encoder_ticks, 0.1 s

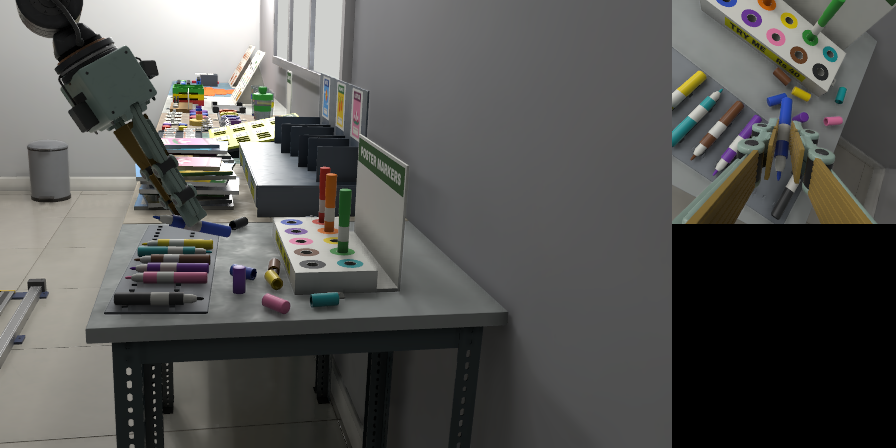R joints 31 47 117 -44 -19 -13, 789 -363 120, 53 -5 -85, 39 -88 29, 16. Torso joints 194. Base. Camera 823 -1379 388, 18 94 -27, 98 -18 4
2399,2587,3382,1544,1830,1905,16,194,0,0,2048

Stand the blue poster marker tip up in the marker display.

2352,2574,3350,1520,1924,1875,0,194,0,0,2048
